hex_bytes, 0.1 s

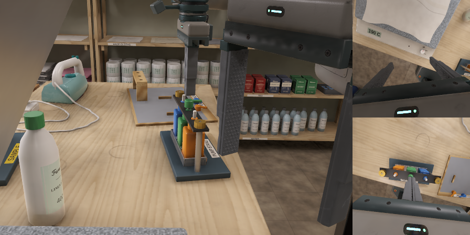R 40 240 808, 0 100 0, -18 0 98, 0. L 100 169 296, 0 100 0, -51 0 86, 128. Base. Camera 1278, 1 36 93, 100 -3 0

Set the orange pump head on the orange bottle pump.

7B58F481E7FF7FF857E10800800800800800800000800800800
